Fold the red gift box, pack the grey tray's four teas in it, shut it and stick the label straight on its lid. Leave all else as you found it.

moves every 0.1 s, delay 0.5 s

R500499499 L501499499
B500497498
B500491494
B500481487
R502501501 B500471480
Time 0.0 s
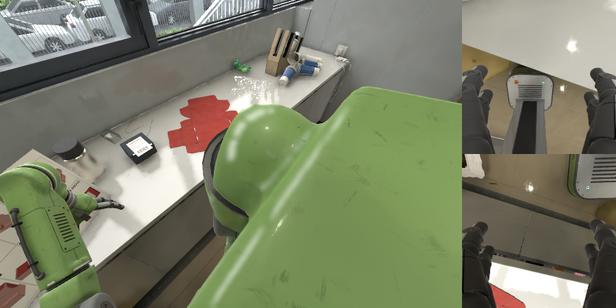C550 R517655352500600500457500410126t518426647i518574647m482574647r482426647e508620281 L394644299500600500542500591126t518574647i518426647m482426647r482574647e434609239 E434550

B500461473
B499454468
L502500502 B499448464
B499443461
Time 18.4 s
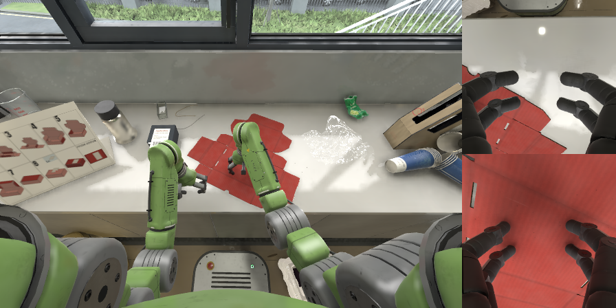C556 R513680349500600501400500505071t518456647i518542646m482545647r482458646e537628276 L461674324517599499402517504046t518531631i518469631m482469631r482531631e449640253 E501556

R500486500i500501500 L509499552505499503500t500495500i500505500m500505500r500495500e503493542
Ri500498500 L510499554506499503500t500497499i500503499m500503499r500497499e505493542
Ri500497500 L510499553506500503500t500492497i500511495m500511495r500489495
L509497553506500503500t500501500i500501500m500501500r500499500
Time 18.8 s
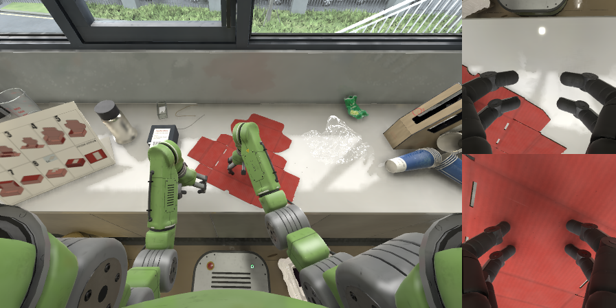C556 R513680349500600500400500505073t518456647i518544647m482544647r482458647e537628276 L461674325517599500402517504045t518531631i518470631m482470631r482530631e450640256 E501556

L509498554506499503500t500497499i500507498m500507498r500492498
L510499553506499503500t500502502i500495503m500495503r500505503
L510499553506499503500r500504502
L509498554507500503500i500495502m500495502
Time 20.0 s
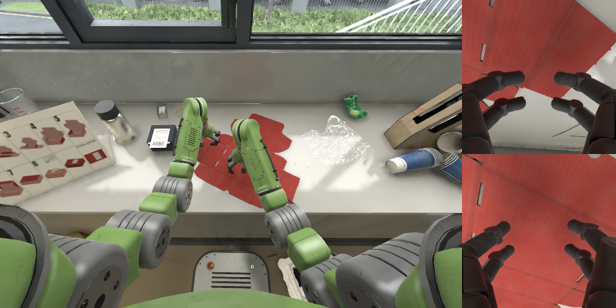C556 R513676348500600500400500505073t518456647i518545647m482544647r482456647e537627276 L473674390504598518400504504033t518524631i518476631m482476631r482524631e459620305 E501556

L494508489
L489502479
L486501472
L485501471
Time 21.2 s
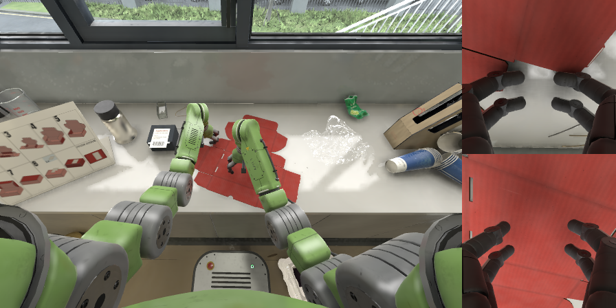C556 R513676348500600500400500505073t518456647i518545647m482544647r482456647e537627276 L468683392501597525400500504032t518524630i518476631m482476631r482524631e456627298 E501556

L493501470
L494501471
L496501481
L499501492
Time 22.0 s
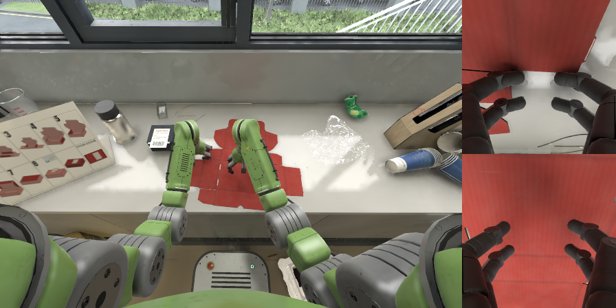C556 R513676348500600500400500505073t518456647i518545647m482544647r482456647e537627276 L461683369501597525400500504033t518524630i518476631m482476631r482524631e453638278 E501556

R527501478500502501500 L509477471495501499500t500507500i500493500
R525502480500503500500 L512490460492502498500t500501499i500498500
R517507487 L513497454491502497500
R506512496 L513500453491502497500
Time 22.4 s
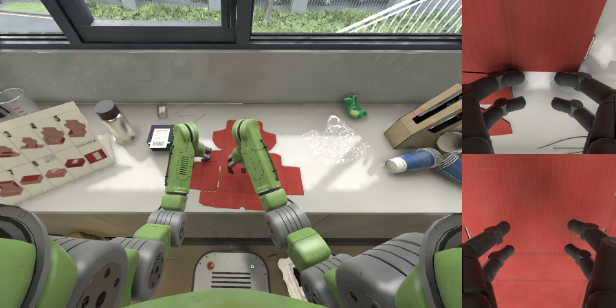C556 R513676348500600500400500505073t518456647i518545647m482544647r482456647e537627275 L461683369501597524400500504033t518525631i518476630m482476631r482524631e453638278 E501556

R500515500 L512500454490502497500t500499500e500505478
R499514500 L512500454490502497500e499504478
R500512498 L512501453491502498500e499503476
R501511498499500500500m500501500 L511505454492502498500e497502472
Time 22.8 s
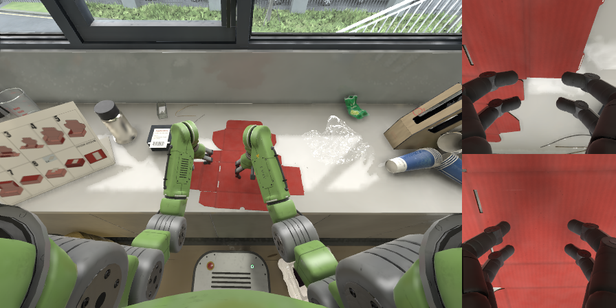C556 R523677340500600500400500508073t518456647i518545647m482544647r482456647e542630267 L464676356504598517400503505048t518532631i518468631m482469631r482531631e452639271 E501556

L507512456e495503465
Rr500502501 L504517459e493504460
R501511498m500502500 L501513472
hold
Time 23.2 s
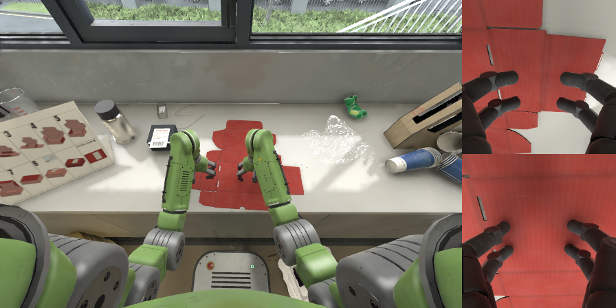C556 R523680341500600501400500508072t518456647i518544646m482543646r482454646e542631267 L469676337508600506401507507046t518531631i518469631m482469631r482531631e452641261 E501556

Ri500501501r500503501
hold
hold
Ri500502501m500502501r500503502
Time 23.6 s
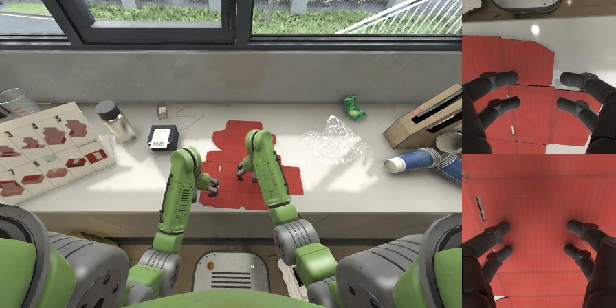C556 R523680341499600501400499508072t518456646i518544646m482543646r482454646e542631268 L471681320509600501401509508046t518531631i518469631m482469631r482531631e450642248 E501556

hold
L501501502
Rr500503501
Rr500503501
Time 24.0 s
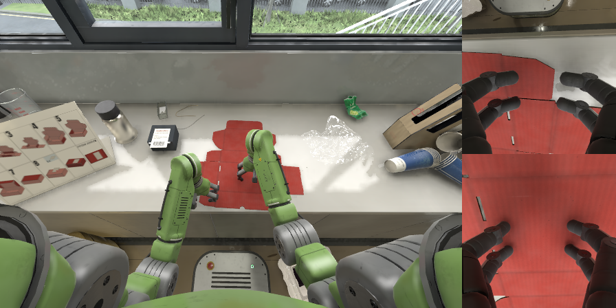C556 R523680341500600501400499508072t518456646i518544646m482544646r482455646e542631268 L471681319509600500401509508046t518531631i518469631m482469631r482531631e450642248 E501556

hold
hold
Ri500502501 L502506500500499500500
Rr500504502 L504511499
Ri500502502 L506510500
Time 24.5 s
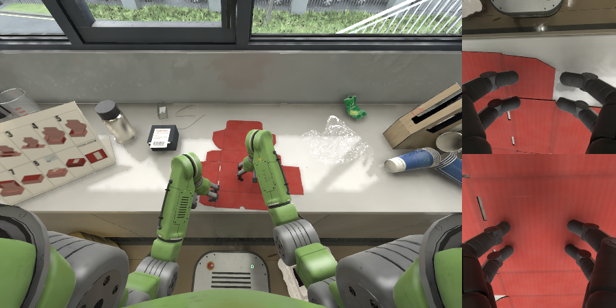C556 R523680341500600501400500508073t518456646i518544646m482544647r482455646e542631268 L471681319509600500401509508046t518531631i518469631m482469631r482531631e450642248 E501556

L507504501
L506500501500500499500
Ri500502501 L505499500499500497500
L504496501499500493500t500497500
Rr500505501 L503492501499500489500r500497500
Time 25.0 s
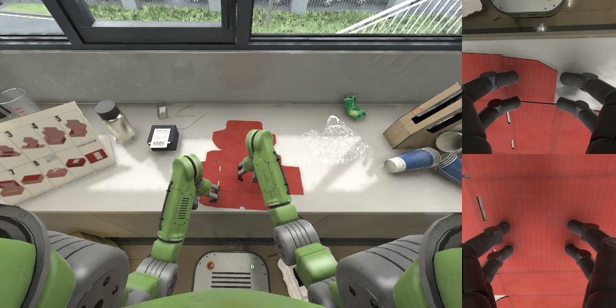C556 R523680342500600501400500508073t518456646i518544646m482544647r482455646e542631268 L472684319509600500401509507046t518531631i518469631m482469631r482531631e449643247 E501556

Ri500503501m500500499 L503488501499500486500t500495499r500496499
L504485500499500484500t500495499i500503499m500503499r500495499
Rm500499500 L506482500499500485500t500493498i500506498m500507498r500491498
Ri500504501r500506500 L509480500499500488500t500490497i500509497m500510497r500488496
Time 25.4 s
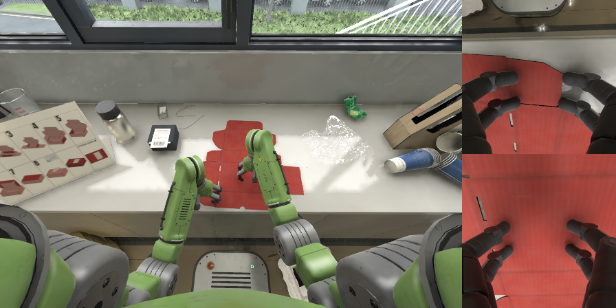C556 R524680342500600501400500508072t518456646i518543647m482545647r482455647e542631268 L474684319511599500401511507049t518534631i518469631m482469631r482533631e450643247 E501556

L516478500t500493498i500504499m500504499r500491498
Ri500505501r500507500 L522479500i500501500r500493499
Rr500508500 L529483499499501501500t500497501i500498501m500498501r500496501
Ri500506501 L533488499499501502500t500498501i500497501m500497501r500498501
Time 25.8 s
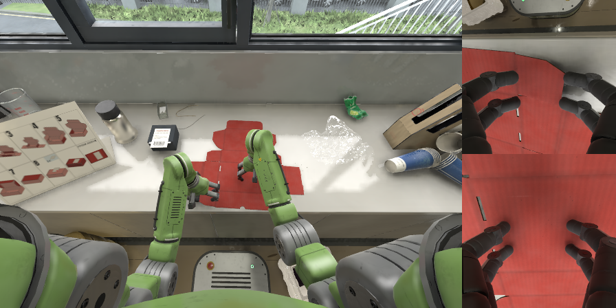C556 R524680342500600501400500508071t518456646i518543647m482545646r482454647e543631268 L475679318530595499405530507049t518535632i518470630m482470630r482534631e450643247 E501556

Rm500499500 L535497499i500497501m500497501r500500502e503500507
Rm500498500r500508501 L534505499500500500500t500502502i500497501m500497501r500502502e503502504
Rr500507501 L533513499500500500500m500497501r500504503
Rm500497500 L531520499500500501500r500506503
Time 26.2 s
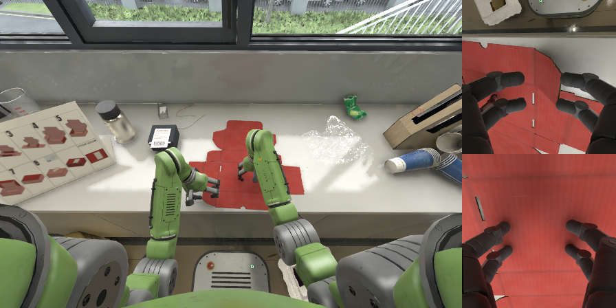C556 R524680342500600501400500508071t518456646i518543647m482545647r482454646e543631268 L480669318536593499407536506038t518530629i518476629m482476629r482528628e450641250 E501556

L528521501500500502500t500503501i500497501m500497501r500505502
L523523500500500503500
Rm500497500 L517524500500500504500m500498500r500504501
L512522500501500504500
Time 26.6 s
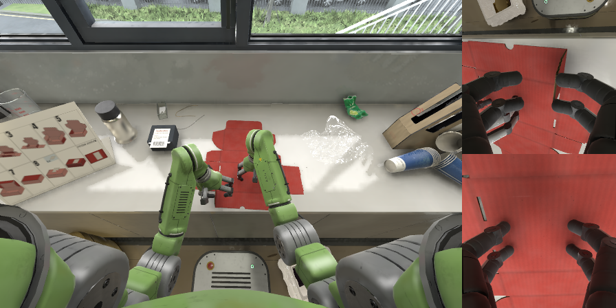C556 R523680342499600501400499508073t518456646i518545646m482546647r482456646e542631268 L493667317533594499406533507039t518527629i518472630m482473630r482526628e451641252 E501556

L506515500
L501502500
L494484500499500497500r500500502
Ri500504501r500507502 L488465502499500496500t500500501
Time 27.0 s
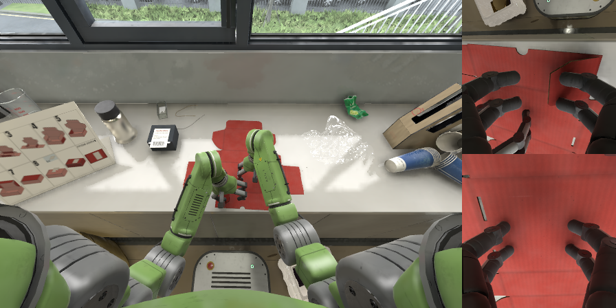C556 R523680341499600501400499508073t518456646i518545647m482545647r482456646e542631268 L503676316529596498404529507045t518531630i518470631m482470631r482531631e453643254 E501556

Rm500499500 L479457507500500500500
L473462513500500504500r500499500
Ri500503501m500501500 L467474523500500506500r500498499
L463486531500500506500
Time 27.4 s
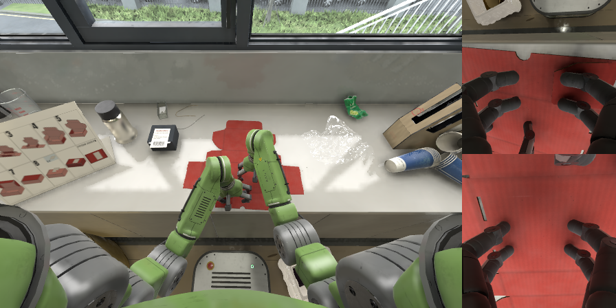C556 R524680342499600501400499508073t518456646i518545647m482543647r482456646e542631268 L505680316526597499404526507046t518531630i518469631m482469631r482533630e453643254 E501556

L462495536499500505500
Rr500506501 L464499539500500505500
L471505543501500505500
L480510547501500505500
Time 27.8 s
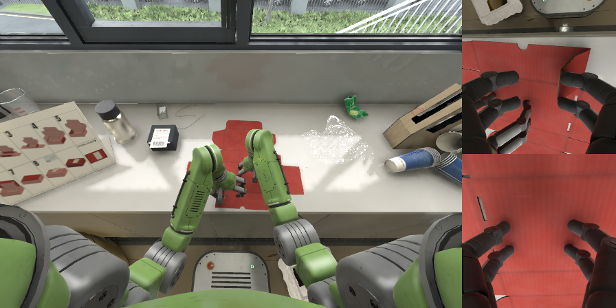C556 R524680342500600501400500508073t518456646i518545647m482543647r482456647e542631268 L496664320525597499403525507046t518531631i518469631m482469631r482532632e454637258 E501556

L487515550501499505500
Rr500506500 L490517550501499504500
L491518550501500504500
L492520548501500504500
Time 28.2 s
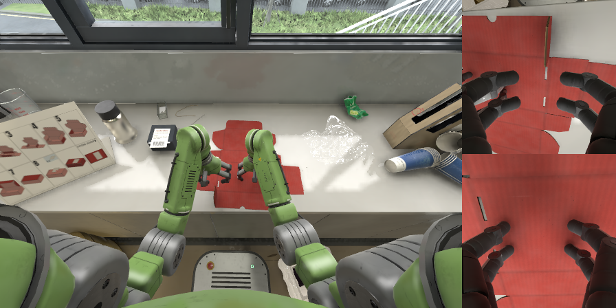C556 R524680342500600501400500508073t518456646i518545647m482544647r482456647e542631268 L482663334518598499402518507046t518531631i518469631m482469631r482531631e454632269 E501556

L495527544502500503500
Rm500501500 L497531537
Rr500507501 L499522522
L500509509502499500500
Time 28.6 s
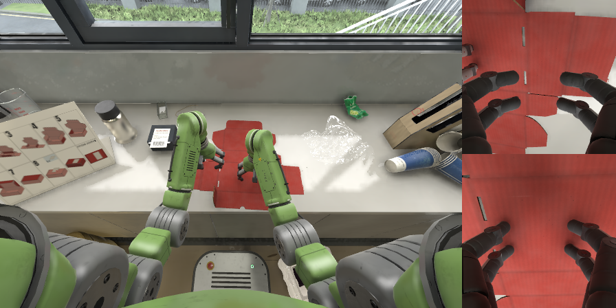C556 R523680341500600501400500508073t518456646i518544646m482544647r482456647e542631268 L477669354513599498401513507046t518531631i518469631m482469631r482531631e456630285 E501556

hold
hold
L502506500
L503511501
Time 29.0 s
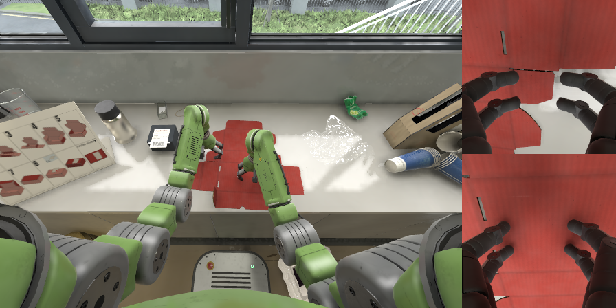C556 R523680341499600501400499508073t518456646i518545646m482544647r482455646e542631268 L475680370509600498401509507046t518531631i518469631m482469631r482531631e457627296 E501556

L506510500
Rr500507502 L507504500
Rm500502500 L506500500500500499500
Ri500503501 L505499500500500497500
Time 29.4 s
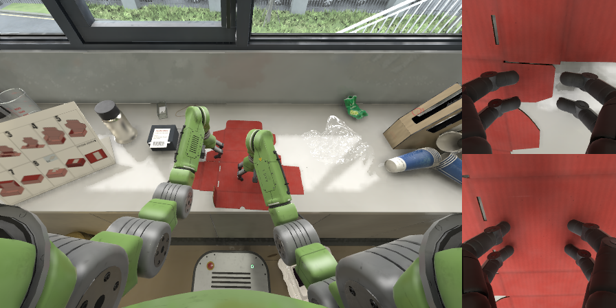C556 R523680341499600501400499508073t518456646i518545646m482544646r482455646e542631268 L475681371509600500401509507046t518531631i518469631m482469631r482531631e457628296 E501556

Rm500501500 L503496500500500493500
Rm500499500 L502492500499501490500t500496499
Rm500499500 L502487500499501486500r500497499
Rr500508501 L503485500499500484500t500495499
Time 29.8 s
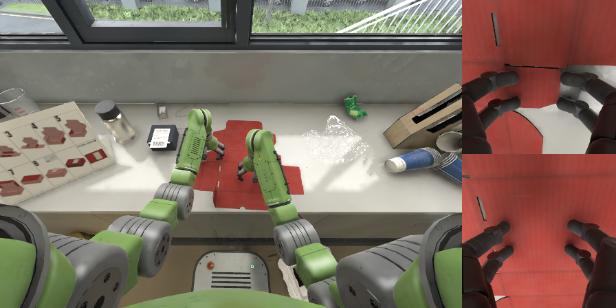C556 R524680341500600501400500508073t518456646i518544646m482544646r482455646e542631268 L477684371509600500401509507047t518533631i518469631m482469631r482532631e458628296 E501556

L506483500499500485500t500494498r500496499
L509481500499500488500
Ri500505501 L516478499499500493500t500493498r500495499
Rr500509500 L522479498t500493498
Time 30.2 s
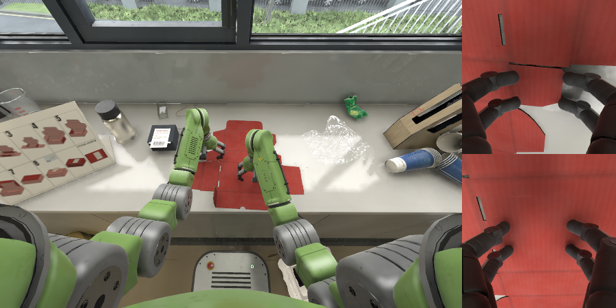C556 R524680341500600501400500508072t518456646i518544646m482545646r482455647e542631268 L478681371519598499402519507049t518534632i518469631m482469631r482534631e456628296 E501556

Rr500510500 L529482498499500500500t500493499r500496500
L532489498499500502500
L534497498500500502500t500497501
L534505498t500500502r500503503
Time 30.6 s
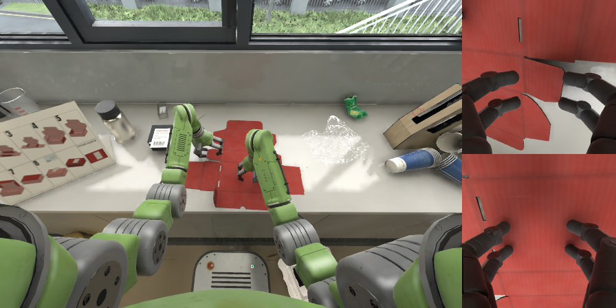C556 R524680341500600501400500508072t518456646i518543646m482544646r482454647e543631268 L480674371536593499407536507048t518533631i518469631m482469631r482532630e453627296 E501556

L533513498499500501500t500502502r500505503
L530520498499500502500t500504503r500507504
Rr500508501 L528521499500500502500t500504502r500504501
Ri500503502m500499500 L524523499501500503500
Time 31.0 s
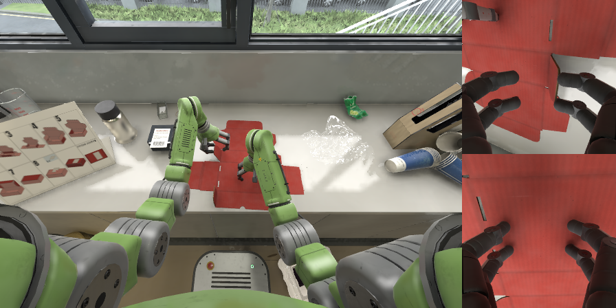C556 R524680342500600501400500508073t518456646i518545646m482545646r482456646e542631268 L490666370534594498406535507041t518527628i518469631m482469631r482526628e458626298 E501556

L518524499501500504500t500503501r500500499
L511523500501500504500t500501500
L505515500501500503500t500501499
Ri500503501
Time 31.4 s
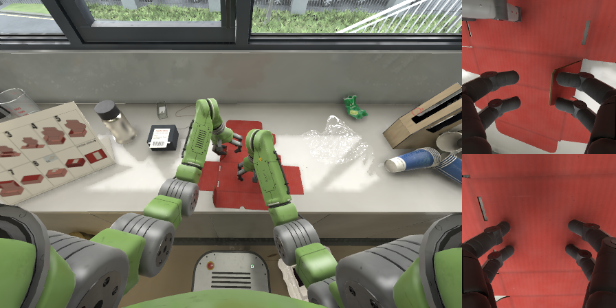C556 R524680341500600501400500508074t518456646i518545646m482545646r482456646e542631268 L503671369532595498405532507043t518528630i518469631m482469631r482530631e464625297 E501556

Rr500508501
Ri500503501
Lt500501501r500501501
hold
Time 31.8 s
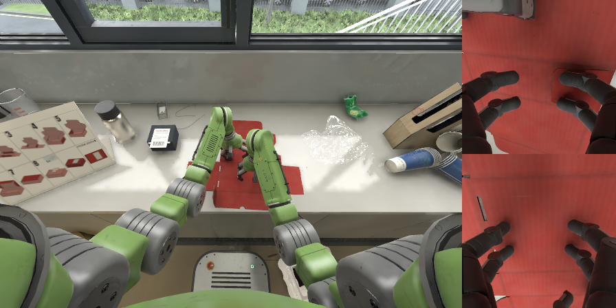C556 R523680341499600501400499508073t518456646i518545647m482544646r482456646e542631268 L509680369526596499404526507045t518530630i518469631m482469631r482531630e467625297 E501556

R501509497t500503496i500499498m500497496r500507497 L500501499t500503503i500498502m500498502r500503503
R510495494t500507491i500492490m500491489r500510489 L498490497t500508509i500492509m500492509r500510511
R520479488499499500500t500511487i500488486m500488485r500512485 L496478493499500500500t500516515i500491514m500491514r500514517
R530470481501499501500t500511490i500489494m500493496r500506495 L495474487500500506500t500513514i500492512m500492512r500514516
R534475472500499502500t500513497i500484499m500486499r500513499 L496477479501500514500t500506507i500494507m500494507r500511510
R537487465500500503500t500497502i500498495m500499496r500501496 L498484473501500518500m500497503r500504505
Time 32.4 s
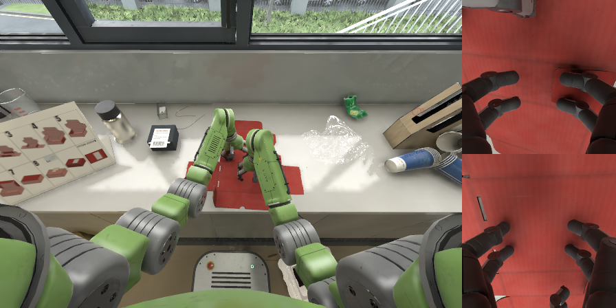C556 R524680341500600501400500508073t518457646i518546646m482543646r482456646e542631268 L509680369525597499404525507046t518531630i518469631m482469631r482531630e467626297 E501556

R537496464500500504500t500495500m500501494 L499490471500500518500t500498500
R536504463500500504500t500496496m500505496 L499500470500500512500r500497501
R533509465499500504500i500502499r500497499 L499509470r500495498
R525522468t500502498 L499517469r500495496
